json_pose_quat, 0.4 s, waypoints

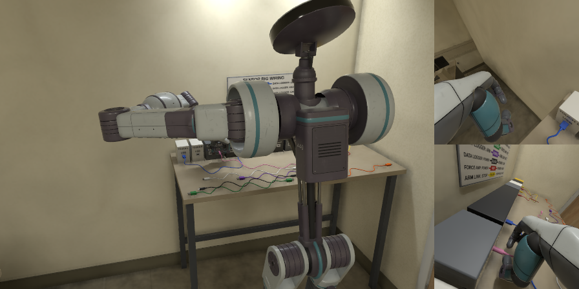R 846 80 45, 22 0 -98, -1 -100 0, 9, tips 24 37 133, 26 78 135, 9 53 88. L 725 383 218, 25 -7 -96, -29 -96 0, 7, tips 24 -39 133, 26 -78 135, 9 -54 92. Base. Camera -950 515 817, 91 -21 -36, -23 -97 -2
{"right": {"position": [0.846, 0.080, 0.045], "rotation": [0.001, -0.994, 0.005, -0.111], "gripper": 0.009, "thumb": [0.024, 0.037, 0.133], "index": [0.026, 0.078, 0.135], "middle": [0.009, 0.053, 0.088]}, "left": {"position": [0.725, 0.383, 0.218], "rotation": [0.017, 0.981, -0.145, 0.131], "gripper": 0.007, "thumb": [0.024, -0.039, 0.133], "index": [0.026, -0.078, 0.135], "middle": [0.009, -0.054, 0.092]}, "base": [0.000, 0.000, 0.000]}

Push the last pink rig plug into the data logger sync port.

{"right": {"position": [0.823, 0.062, 0.077], "rotation": [0.008, -0.994, -0.025, -0.111], "gripper": 0.011, "thumb": [0.024, 0.035, 0.133], "index": [0.026, 0.081, 0.135], "middle": [0.009, 0.054, 0.092]}, "left": {"gripper": 0.008, "thumb": [0.024, -0.038, 0.133], "middle": [0.009, -0.054, 0.093]}}
